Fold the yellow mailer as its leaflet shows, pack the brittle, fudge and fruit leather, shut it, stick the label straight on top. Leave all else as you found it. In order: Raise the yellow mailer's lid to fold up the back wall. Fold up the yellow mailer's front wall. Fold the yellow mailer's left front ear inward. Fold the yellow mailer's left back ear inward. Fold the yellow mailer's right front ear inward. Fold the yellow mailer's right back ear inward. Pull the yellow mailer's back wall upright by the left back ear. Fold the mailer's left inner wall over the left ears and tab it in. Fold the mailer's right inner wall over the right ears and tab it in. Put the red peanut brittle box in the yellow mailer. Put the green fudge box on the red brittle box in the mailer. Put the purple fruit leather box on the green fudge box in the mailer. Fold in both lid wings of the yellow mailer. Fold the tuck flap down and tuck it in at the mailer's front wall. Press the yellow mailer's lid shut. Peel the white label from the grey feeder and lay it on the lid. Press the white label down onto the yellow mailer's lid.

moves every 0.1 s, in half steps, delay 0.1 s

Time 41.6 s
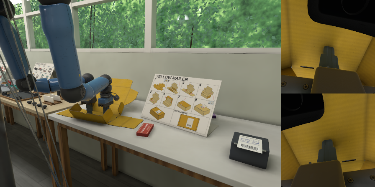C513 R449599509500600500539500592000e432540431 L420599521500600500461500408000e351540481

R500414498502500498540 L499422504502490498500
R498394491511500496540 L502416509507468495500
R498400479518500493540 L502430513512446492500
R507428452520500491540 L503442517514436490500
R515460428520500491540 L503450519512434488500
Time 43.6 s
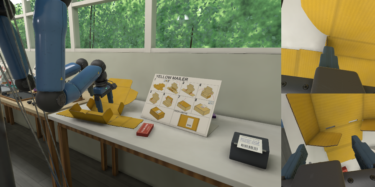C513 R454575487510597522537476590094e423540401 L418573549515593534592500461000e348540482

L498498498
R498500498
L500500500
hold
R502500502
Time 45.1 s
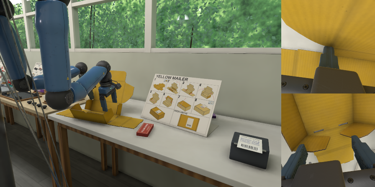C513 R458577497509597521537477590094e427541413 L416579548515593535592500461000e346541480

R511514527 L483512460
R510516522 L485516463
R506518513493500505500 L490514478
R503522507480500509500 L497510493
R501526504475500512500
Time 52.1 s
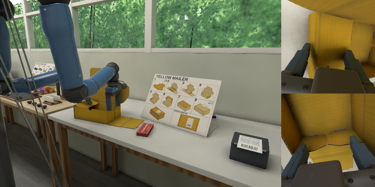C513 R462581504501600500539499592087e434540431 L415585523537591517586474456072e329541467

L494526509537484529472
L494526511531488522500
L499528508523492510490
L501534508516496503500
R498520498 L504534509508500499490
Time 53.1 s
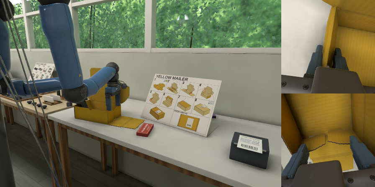C513 R461581504501600501539499592087e434540431 L411593526520587546593499462023e326541468

L494504509502500502490
L494502509502500502490
L497502508502500502491
hold
hold
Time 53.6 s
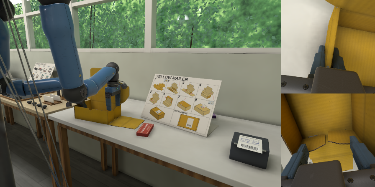C513 R461581504501600501539499592087e434540431 L410593527521586546592498462015e325540468

hold
hold
hold
hold
L499502504498500502500
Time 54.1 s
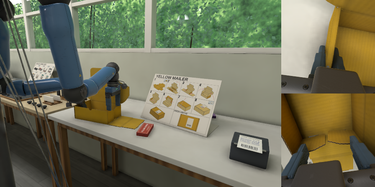C513 R461581504501600501539499592087e434540431 L410593527520586547592499462014e325540468

hold
hold
L499502504500500502508
L499504504
L500508502
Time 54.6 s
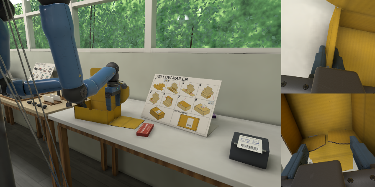C513 R461581504501600501539499592087e434540431 L410593527519586547592500462014e325540468

L499512504
L499516504
L500520502
L500522502
L500526502
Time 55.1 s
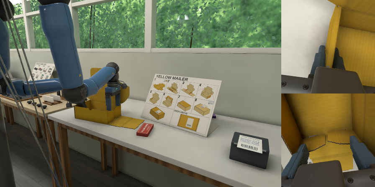C513 R461581504501600501539499592087e434540431 L410594527519586547592500462015e326540468

L499528504
L499532504
L499536504
L499538504
hold
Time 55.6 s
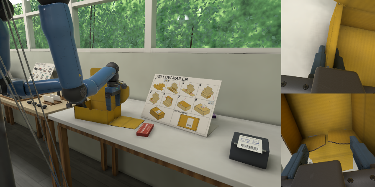C513 R461581504501600501539499592087e434540431 L410595527518587545593500462014e326541468

hold
hold
L502522511504504499500
R501514496502500502460 L503512515504506499490
R514488490513500496460 L505504515
R525462484522502490460 L504500511
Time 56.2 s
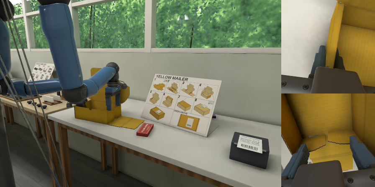C513 R462581504501600502539497592086e434540431 L410596527518588544592500461014e327541468

R511464476518506491500 L498500502505506497500
R488486465507510497500 L493500495505510497500
R478498463502514500460 L489502492504514499500
R478500463500514500469 L491504492502514498500
R478502465498514500500 L492504490500514500500
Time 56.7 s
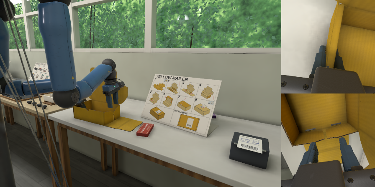C513 R461575496506599513547486587039e430541419 L409595527523587544588500453013e324540467

R480502468500514500500 L496504491502516500500
R481502470500518500500 L504504503502520498500
R483502472500524500500 L512504514502524498500
R482500476500526500500 L518504524502526498500
R486502479500530502470 L518506524502526498500
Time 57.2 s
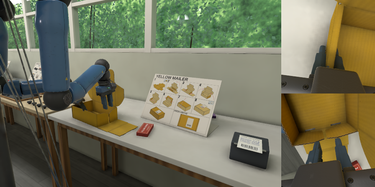C513 R456575487509599511562485577030e426541409 L410595527531587538578500437013e322540465

R507512473499540504500 L512512514502516498500
R528522469501550506500 L505520507
R537524466502556509500 L503520505
R539524465503558507500 L501520504
R541526467501558506500
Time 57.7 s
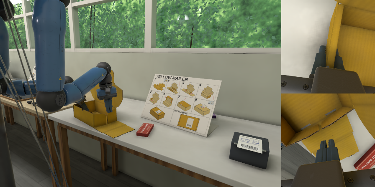C513 R462580477508599509592489537000e422540403 L412595529533588534572500430013e326540466

R541526467501556506500
R541524467501556506500
R539524466501558506500
R541524467501558504500
R541524467499556504500
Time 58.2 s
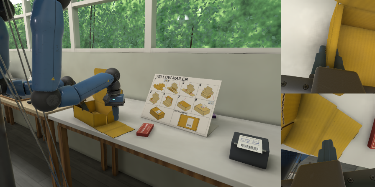C513 R472586468506600507599495487000e419540404 L412595529533588534572500430013e326540466

R541524465499556506500
R543526463497558506500
R546528460495556507500
R544528459492552509500
R529518477493532505500
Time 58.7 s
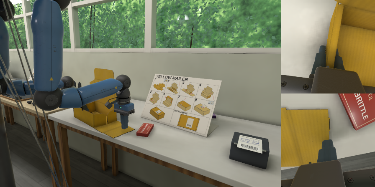C513 R484594457501600502578500437000e418541408 L412595529533588534572500430013e326540466

R509506494
hold
hold
hold
hold
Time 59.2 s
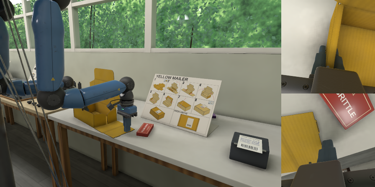C513 R486595455500600500572500430000e420541410 L412595529533588534572500430013e326540466

R503502505
R503502507
hold
hold
hold
R504514503500502502500
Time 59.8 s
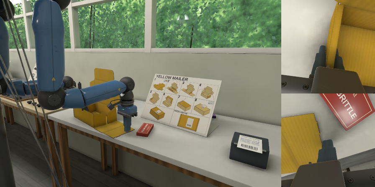C513 R486595455501600500572500430000e421541410 L412595529533588534572500430013e326540466

R504526503
R502526502500502500500
R499520506
R492512513
R487504516
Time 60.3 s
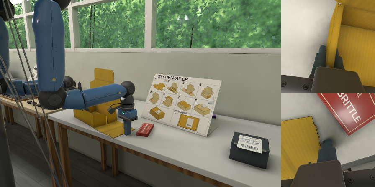C513 R486600456500600500571500429000e421541410 L412595529533588534572500430013e326540466

R492502513
R494496509
R494482511
R492468513
R487460516507500507500
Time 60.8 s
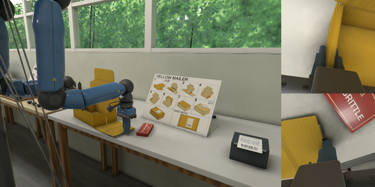C513 R485597457501600499571499429000e421541410 L412595529533588534572500430013e326540466

R482456519510500512500
R477464526517500517500
R469476533522500522500
R459490543525500527500
R454500549527500527500
